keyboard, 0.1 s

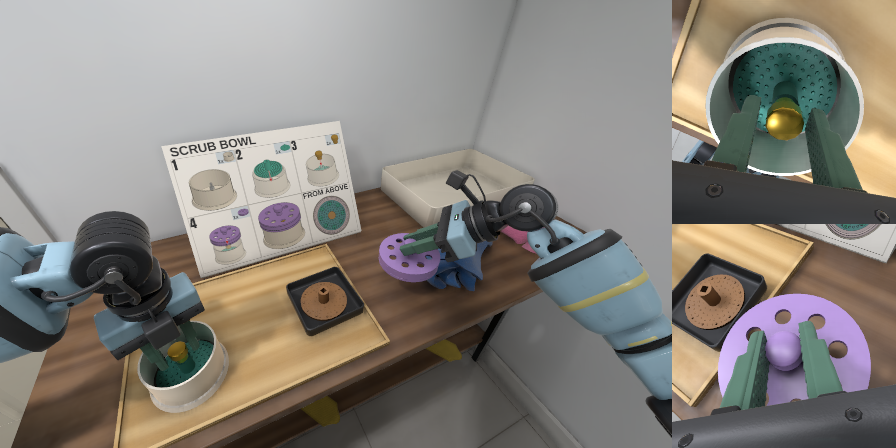R 145 374 428, -72 62 31, 39 -1 92, 24. L -246 425 236, 0 100 0, 74 0 67, 36. Base. Camera 1302, 0 60 80, 100 0 0

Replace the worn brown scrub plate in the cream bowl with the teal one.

R> x23 L> e8 x36
